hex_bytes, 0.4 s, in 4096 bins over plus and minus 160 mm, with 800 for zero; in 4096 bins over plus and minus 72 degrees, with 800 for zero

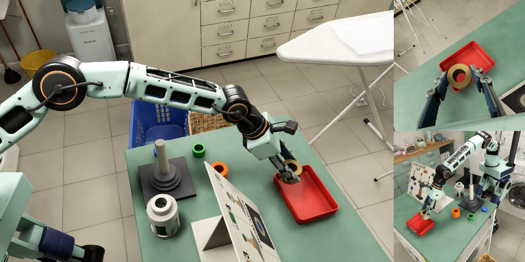R 238 689 508, 60 80 -4, -8 1 -100, 53. Camera 1652, -2 73 69, 100 2 0

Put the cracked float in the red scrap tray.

8BB8069BE7A37FC884B19
